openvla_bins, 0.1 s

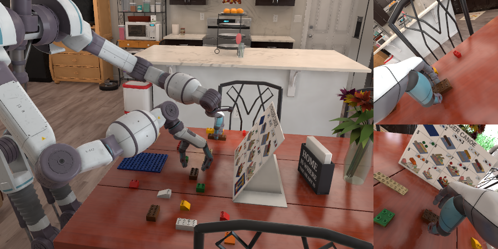R 32 164 1292, -1 93 36, 99 7 -14, 58, tips 22 19 153, 34 98 154, 9 97 154. L 161 52 1659, -1 93 37, -26 35 -90, 29, tips 21 -33 154, 34 -82 155, 9 -82 155. Base. Camera 1452, 1 -93 -36

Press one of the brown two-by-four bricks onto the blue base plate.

128 128 128 128 128 128 125 128 128 128 128 128 128 128 128 128 128 128 128 128 128 128 24 129 118 124 127 133 126 128 133 126 128 128 128
